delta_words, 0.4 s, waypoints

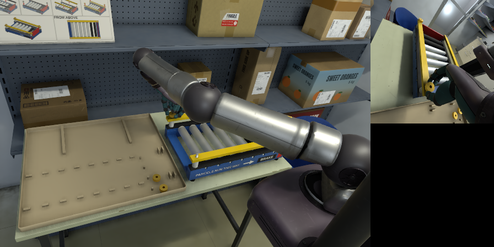R 22 580 843, 0 100 0, 99 0 -15, 20, tips 15 30 124, 24 65 126, 6 64 125, -10 43 56, -22 42 51. Base. Camera 710, 8 59 80, 99 -13 0

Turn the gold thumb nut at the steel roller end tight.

R right 0 ccw 11 close 1t500499500i500501500m500501500r500500500l501500501 B500500500
